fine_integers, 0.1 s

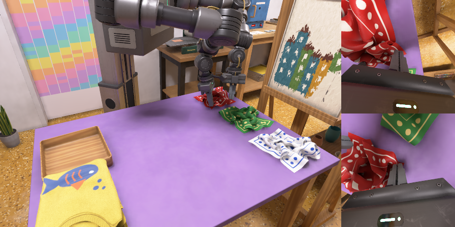R 382 32 824, 26 1 -96, 2 -100 0, 2. L 468 142 824, 5 -25 -97, 98 22 0, 1. Base. Camera 520 -915 1335, -30 80 -52, 94 35 0
38168,3169,82416,-31068,-271,-4149,221,46806,14193,82365,18335,22851,-2465,114,0,0,0

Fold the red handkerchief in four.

37799,3106,85131,-31070,-907,-4013,556,46586,14434,85164,18824,22487,-2518,0,0,0,-1
